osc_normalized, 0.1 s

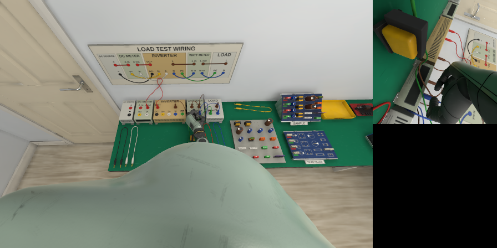R 617 75 86, 93 -22 -29, 25 97 6, 8, tips 22 37 129, 24 76 130, 8 52 89, -14 48 79. Base. Head 15 61. Camera 93 17 903, 46 12 -88, 26 -97 0

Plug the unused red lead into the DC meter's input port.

[-0.035, 0.007, 0.043, 0.000, 0.000, 0.000, 0.85, 0.000, 0.000, 0.000, 0.000, 0.000, 0.000, 0.000, 0.000, 0.000, 0.000, 0.000, 0.000, 0.000, 0.000, 0.000, 0.000, 0.000]
